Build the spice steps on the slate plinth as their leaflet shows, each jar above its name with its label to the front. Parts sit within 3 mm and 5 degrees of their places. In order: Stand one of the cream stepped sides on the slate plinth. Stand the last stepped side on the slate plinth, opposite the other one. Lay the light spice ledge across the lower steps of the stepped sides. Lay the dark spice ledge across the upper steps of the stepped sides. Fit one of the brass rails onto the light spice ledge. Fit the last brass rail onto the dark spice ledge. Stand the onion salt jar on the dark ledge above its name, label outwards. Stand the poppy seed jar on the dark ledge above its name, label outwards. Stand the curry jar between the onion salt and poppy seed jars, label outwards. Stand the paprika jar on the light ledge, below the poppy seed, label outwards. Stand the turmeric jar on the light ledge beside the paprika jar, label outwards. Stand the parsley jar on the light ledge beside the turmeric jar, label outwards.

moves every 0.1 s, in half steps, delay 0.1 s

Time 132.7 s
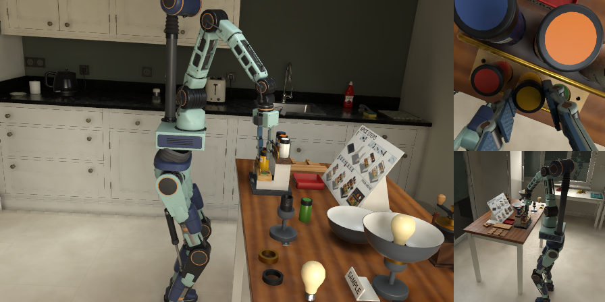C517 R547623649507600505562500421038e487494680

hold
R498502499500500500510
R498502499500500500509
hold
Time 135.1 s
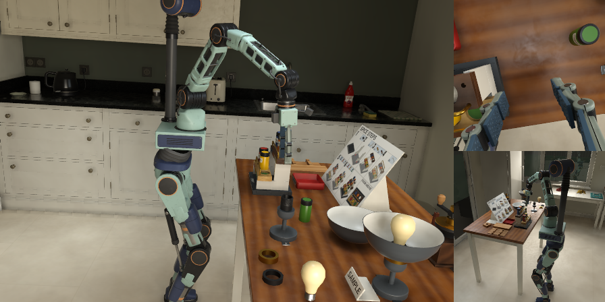C517 R562613600508600500506500400063e498507660

R532566400497534498500
R529560412497532498500
R524552428497526498500
R518542445497520498500
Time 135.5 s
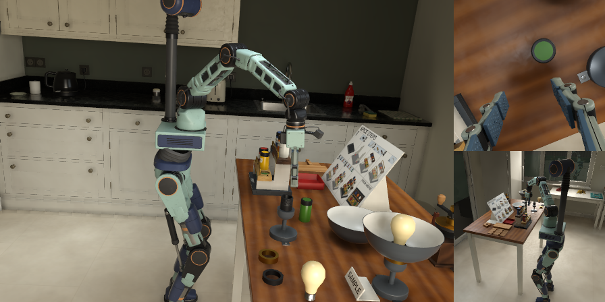C517 R568626580508600498482500402063e509525647

R512530463498514499500
R507518481
R504508493498502499500
R501502498
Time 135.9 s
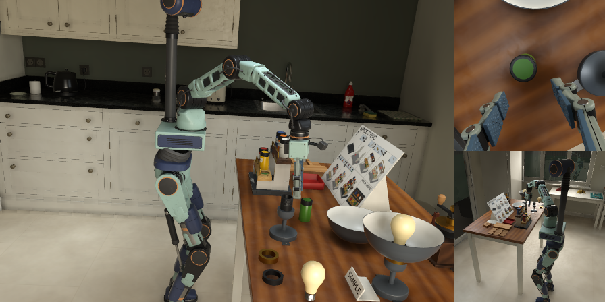C517 R570632573508600497474499404063e513536641

hold
hold
R517502496500506500500
R532508494500512500500
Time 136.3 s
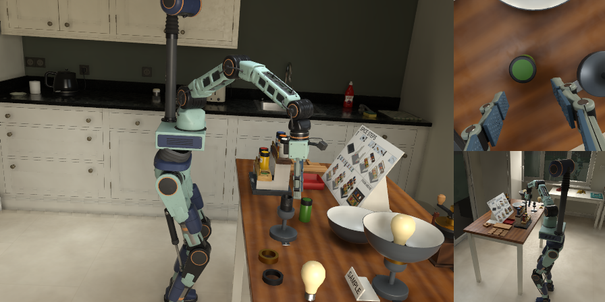C517 R570632573508600496473499404063e513536641

R536526495502512501500
R529538495503510499500
R518540495501508498500
R507530497500504500466
